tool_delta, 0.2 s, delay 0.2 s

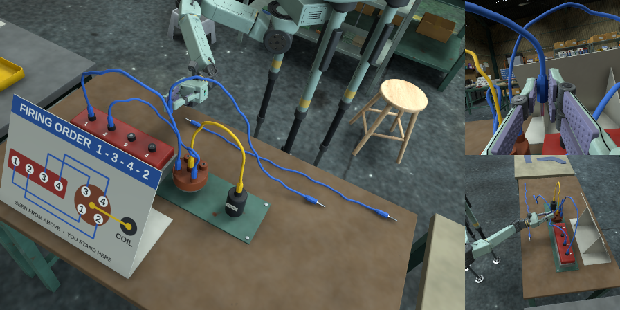R -77 666 731, -39 -29 -88, -92 16 35, 14. Base. Camera 1742, 10 76 64, 99 -13 0

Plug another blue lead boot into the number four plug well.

R461516533463478482486 B500500500
